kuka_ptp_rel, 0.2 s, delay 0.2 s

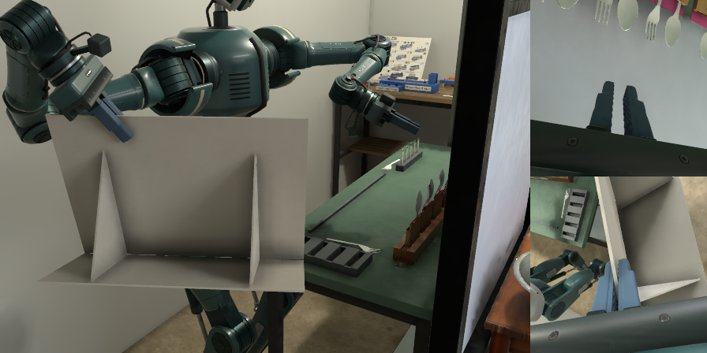R joints 118 108 -76 87 -64 115 -30, 259 -557 392, 37 46 -81, 48 -84 -26, 3. L joints 93 47 -107 134 18 -96 -74, 490 199 256, 88 23 -42, -25 97 1, 13. Torso joints 411. Base. Camera 915 -1136 623, -52 78 -34, 84 55 -1

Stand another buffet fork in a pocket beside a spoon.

R: GRIP(0.0)
L: PTP_REL {A1 -0.23, A2 -3.57, A3 2.79, A4 -3.65, A5 9.58, A6 1.07, A7 -2.52}
